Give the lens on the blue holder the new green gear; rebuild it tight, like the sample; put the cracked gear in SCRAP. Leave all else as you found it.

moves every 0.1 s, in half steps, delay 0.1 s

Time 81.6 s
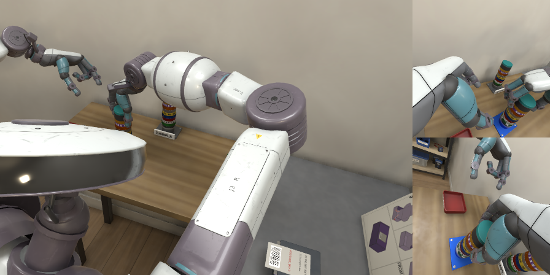C538 R445655471500600499445500583063t521516654i530599654m506599655e546582377 L410642493561571464448500414050t521490654i521394655m508446593e301624397

R501502503501568498500e464466501
R501502504501570498500e475504513
R501502504501576498500e475536528
R501500503501588498500e466562542
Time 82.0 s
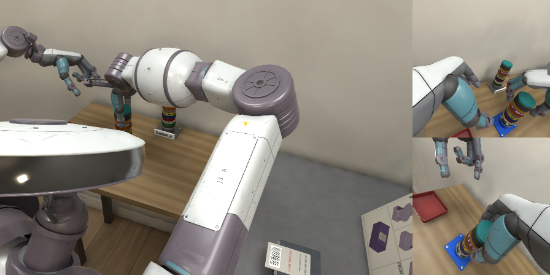C538 R445656472499600499493501600062t521516654i530599654m506599655e538574377 L410642493561571464448500414050t521490654i521394655m508446593e301624397

R501500503501600498500e446576552
R499500502501606496500e425576554
R499502502501604496500t500502500i500498500m500498500
R500502500499598496500t500505500i500495500m500495500
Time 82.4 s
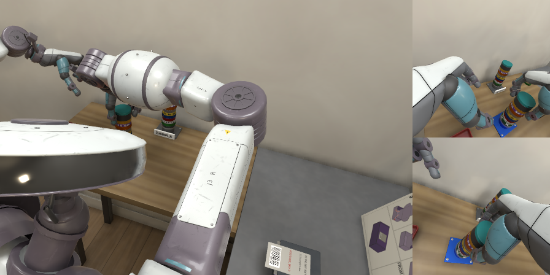C538 R446655472498600500562501579062t521516654i530599654m506599655e529589386 L410642493561571464448500414050t521490654i521394655m508446593e301624397

R501500498499584496500i500495500m500495500
R501498498499550496500t500499500i500495500m500495500
Rt500498500i500495500m500495500
R502500501t500501500i500499500m500499500
